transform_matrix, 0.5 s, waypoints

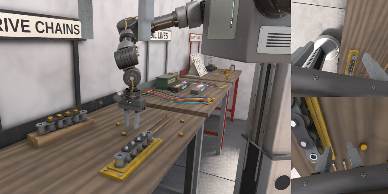R 420 -142 82, 0 0 -100, 84 -55 0, 35. L 481 379 448, -1 0 -100, 77 -64 0, 110. Base. Camera 470 760 440, -11 -96 -25, -99 11 3
right matrix: 0.547 0.837 0.000 0.420 0.837 -0.547 0.002 -0.142 0.002 -0.001 -1.000 0.082; gripper: 0.035
left matrix: 0.643 0.765 -0.005 0.481 0.765 -0.643 -0.004 0.379 -0.006 -0.002 -1.000 0.448; gripper: 0.110
base: 0.000 0.000 0.000

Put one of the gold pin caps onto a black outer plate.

right matrix: 0.548 0.836 0.000 0.452 0.836 -0.548 0.002 -0.217 0.002 -0.001 -1.000 0.043
left matrix: 0.643 0.765 -0.005 0.481 0.765 -0.643 -0.004 0.380 -0.006 -0.002 -1.000 0.448
